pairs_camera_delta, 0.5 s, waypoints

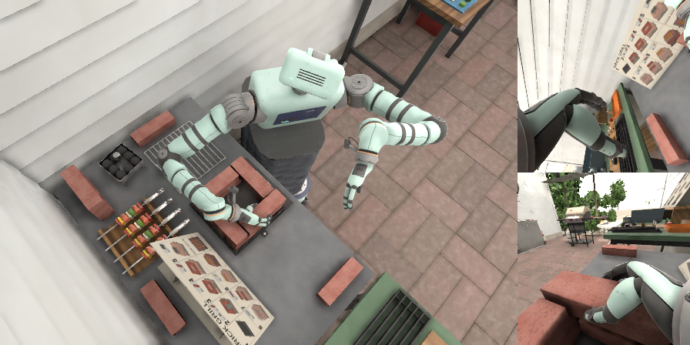R 13 145 1251, 50 -18 84, 69 67 -27, 51, tips 12 8 105, 19 71 105, 4 71 105. L 289 78 1025, 12 80 58, 55 -54 64, 72, tips 13 3 105, 20 -82 105, 6 -82 105. Base. Camera 1295, 6 -42 -91

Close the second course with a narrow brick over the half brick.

R: position x=-4 y=+7 z=+11 rotation rx=-0.1 ry=-0.1 rz=+0.1 grip=-15 thumb thumb_x=+6 thumb_y=+39 thumb_z=-11 index index_x=-1 index_y=-21 index_z=-3 middle middle_x=+0 middle_y=-20 middle_z=-5 | L: position x=+0 y=-1 z=+0 grip=-1 thumb thumb_x=+0 thumb_y=+0 thumb_z=+0 index index_x=+0 index_y=+0 index_z=+0 middle middle_x=+0 middle_y=+0 middle_z=+0 | base forward=+0 left=+0 turn_left=+0.0
